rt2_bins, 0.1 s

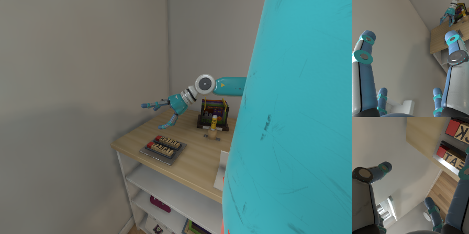R 408 -418 170, 71 39 -58, -69 57 -45, 79, tips 0 -46 124, 96 0 108, 0 46 123, -90 0 113. L 409 290 410, 36 -93 -7, -92 -37 11, 126, tips 0 73 123, 73 0 123, 0 -73 123, -73 0 123. Base. Head -59 25. Camera 123 -79 375, 47 -78 -42, -86 -51 0

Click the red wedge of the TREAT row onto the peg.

1 128 128 128 128 128 128 95 128 128 128 128 128 128 128 128 128 128 128 128 128 128 128 128 128 128 0 128 128 128 128 128 128 128 128 128 128 128 128 128 128 128 128 128
